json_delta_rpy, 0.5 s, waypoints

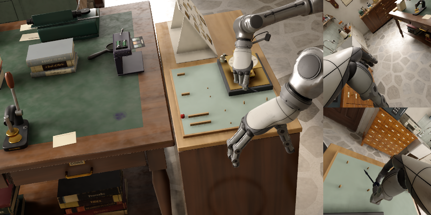R 510 -485 86, 1 2 -100, 37 93 2, 3, tips 18 37 122, 18 65 123, 7 48 68, -11 46 61. L 633 236 435, 0 0 -100, -100 0 0, 104, tips 9 10 133, 25 -112 135, 6 -113 135, -11 -113 131. Base. Camera 830 1005 1172, 1 -80 -60, -99 9 -13

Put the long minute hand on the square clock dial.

{"right": {"position": {"x": -9.3, "y": -46.8, "z": 14.6}, "rotation": {"roll": -0.1, "pitch": 0.1, "yaw": -33.2}, "grip": 0.00, "thumb": {"thumb_x": -0.1, "thumb_y": 5.7, "thumb_z": -1.7}, "index": {"index_x": 0.9, "index_y": -5.4, "index_z": -2.2}, "middle": {"middle_x": 0.0, "middle_y": 0.0, "middle_z": -0.1}, "ring": {"ring_x": 0.0, "ring_y": -0.2, "ring_z": 0.2}}, "left": {"position": {"x": -0.1, "y": 0.0, "z": 0.1}}}
